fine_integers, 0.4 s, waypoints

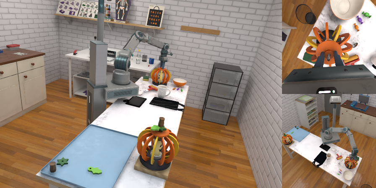R 660 222 189, 2 0 -100, -15 -99 0, 31. Base. Camera -706 -1449 738, 52 77 -38, 85 -52 11
66048,22243,18930,-31295,2394,-260,3093,0,0,0

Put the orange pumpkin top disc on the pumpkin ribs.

66057,22239,18914,-31287,2390,-261,4593,-14,0,2
